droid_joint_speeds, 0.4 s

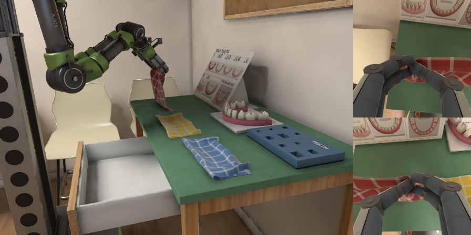R joints -34 0 120 17 -69 110, 514 47 974, 63 1 -78, 2 -100 0, 0, tips 0 -7 142, 12 6 144, -12 5 144. L joints 20 -6 127 50 -96 73, 511 259 974, 62 1 -78, 1 -100 0, 0, tips 0 5 141, 12 -5 144, -12 -5 144. Torso joints 642. Base. Camera 212 -1199 1147, 26 92 -30, 96 -28 -4

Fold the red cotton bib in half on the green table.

[-0.05, -0.11, 0.01, 0.03, 0.01, 0.10, 1.00, 0.000, 0.000, 0.000, 0.000, 0.000, 0.000, 0.000, 0.000, 0.000, 0.04, -0.13, 0.01, -0.03, -0.07, -0.01, 1.00, 0.000, 0.000, 0.000, 0.000, 0.000, 0.000, 0.000, 0.000, 0.000, 0.000, 0.000, 0.000, 0.000]
